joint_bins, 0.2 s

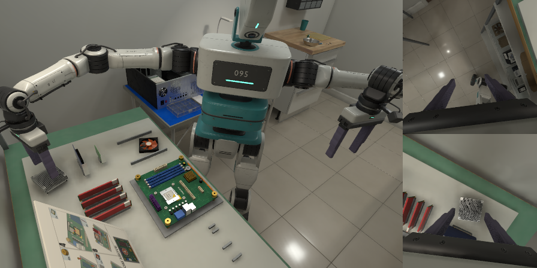R joints 100 65 -106 53 -82 87 13, 485 -598 89, 0 1 -100, -43 -90 -1, 90. L joints 121 87 -96 128 107 -108 -110, 300 368 199, 0 0 -100, 45 -89 0, 90. Torso joints 366. Base. Camera 949 -44 703, -78 -7 -63, -15 99 7

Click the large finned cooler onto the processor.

124 127 128 124 129 124 125 179 128 128 128 128 128 128 128 178 128 128 128 128
